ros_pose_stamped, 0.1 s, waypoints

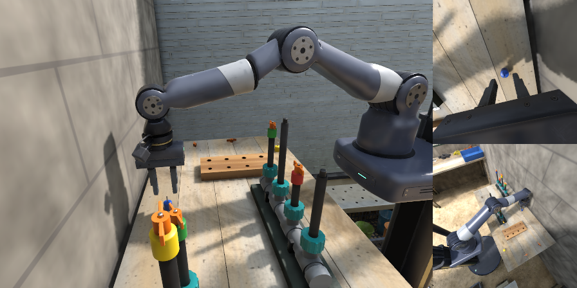R 720 106 62, 0 0 -100, 100 0 0, 36. Base. Camera 628 636 401, -7 -92 -39, -99 10 -4
pose: {position: {x: 0.7201, y: 0.1064, z: 0.0623}, orientation: {x: -0.708, y: -0.706, z: 0.001, w: 0.000}}
gripper: {position: 0.0361}
base: {forward: 0.0000, left: 0.0000, turn_left: 0.000}

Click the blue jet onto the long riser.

pose: {position: {x: 0.7201, y: 0.1064, z: 0.0423}, orientation: {x: -0.708, y: -0.706, z: 0.001, w: 0.004}}
base: {forward: 0.0009, left: -0.0002, turn_left: 0.000}
